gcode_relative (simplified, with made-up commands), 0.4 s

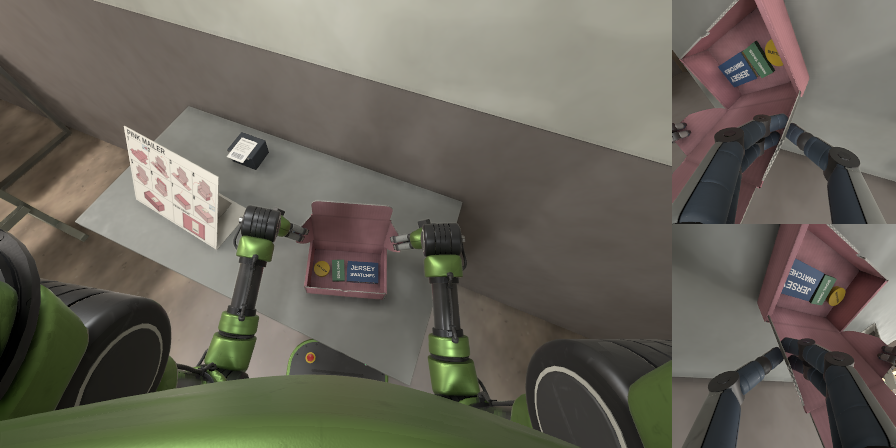R 459 -148 194, 24 47 -85, -49 82 31, 0, tips 0 -8 145, 12 5 145, -12 10 147. L 461 151 194, 23 -47 -85, 50 81 -31, 0, tips 0 9 145, 12 -4 145, -12 -10 147. Base. Camera 95 6 971, 46 4 -89, 9 -100 0

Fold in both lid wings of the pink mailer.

T1 G91 G1 X-29.6 Y22.4 Z-15.4 A0.5 B-12.5 C-16.5 S0.0
T1 M100 (index) 0.0 -1.0 -0.9
T2 G91 G1 X-30.1 Y-22.0 Z-15.3 A-0.8 B-12.2 C16.1 S0.0
T2 M100 (index) 0.0 1.7 -1.4
T2 M100 (middle) 0.0 -1.6 0.4
